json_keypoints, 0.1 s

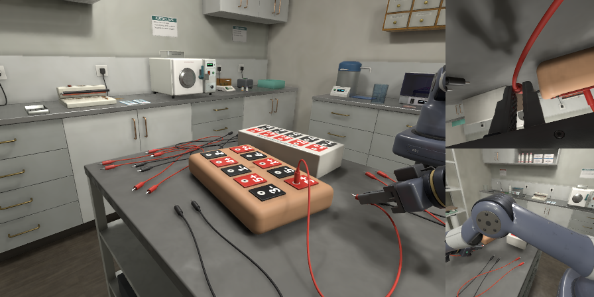R 639 3 902, -15 -81 -57, 98 -18 1, 10. Base. Camera 1168 161 1170, -61 -72 -34, -77 64 2
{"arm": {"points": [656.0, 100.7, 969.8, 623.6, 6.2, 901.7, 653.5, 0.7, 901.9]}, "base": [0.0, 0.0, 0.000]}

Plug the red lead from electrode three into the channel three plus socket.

{"arm": {"points": [653.0, 85.7, 1036.7, 626.9, 1.7, 954.4, 646.9, -2.2, 954.6]}}
